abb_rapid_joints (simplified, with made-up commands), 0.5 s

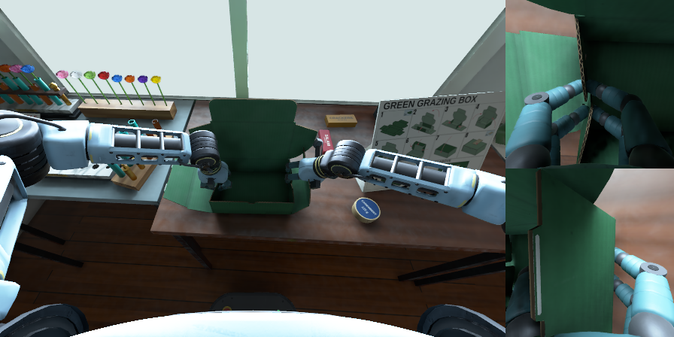R joints 64 55 -89 110 -121 48 -24, 494 -140 64, 37 33 -87, 1 -93 -36, 38, tips 19 -24 131, 19 30 132, -19 27 132, -19 -23 131. L joints 89 33 -115 102 -109 62 -13, 477 113 50, 20 0 -98, 1 -100 0, 0, tips 19 1 127, 19 -12 128, -19 -7 126, -19 6 126. Torso joints 727. Base. Head 0 54. Camera 125 -1 618, 59 0 -81, 0 -100 0
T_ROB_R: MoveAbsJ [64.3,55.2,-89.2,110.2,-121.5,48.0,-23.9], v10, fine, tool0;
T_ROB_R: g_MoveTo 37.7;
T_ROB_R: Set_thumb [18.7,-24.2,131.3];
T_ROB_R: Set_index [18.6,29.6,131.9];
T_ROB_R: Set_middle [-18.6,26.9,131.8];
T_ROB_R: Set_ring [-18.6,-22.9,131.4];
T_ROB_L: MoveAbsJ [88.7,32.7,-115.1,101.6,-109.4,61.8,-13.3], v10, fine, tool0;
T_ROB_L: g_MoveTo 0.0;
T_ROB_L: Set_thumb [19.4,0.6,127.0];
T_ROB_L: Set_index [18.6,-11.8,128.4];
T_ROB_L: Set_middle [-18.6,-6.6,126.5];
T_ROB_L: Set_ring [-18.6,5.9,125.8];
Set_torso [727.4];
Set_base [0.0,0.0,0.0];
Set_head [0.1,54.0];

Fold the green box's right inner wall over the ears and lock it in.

T_ROB_R: MoveAbsJ [67.6,43.0,-98.5,111.3,-151.1,67.7,-7.2], v100, fine, tool0;
T_ROB_R: g_MoveTo 4.7;
T_ROB_R: Set_thumb [18.6,-10.1,126.3];
T_ROB_R: Set_index [18.6,6.0,124.0];
T_ROB_R: Set_middle [-18.6,4.6,124.1];
T_ROB_R: Set_ring [-18.6,-2.0,123.4];
T_ROB_L: MoveAbsJ [88.4,32.2,-114.9,100.3,-108.8,61.4,-14.0], v20, fine, tool0;
T_ROB_L: Set_thumb [18.8,-19.1,113.3];
T_ROB_L: Set_index [18.6,20.3,107.3];
T_ROB_L: Set_middle [-18.6,24.6,101.5];
T_ROB_L: Set_ring [-18.6,-24.8,100.9];
Set_torso [725.7];
Set_base [-0.3,-0.1,0.0];
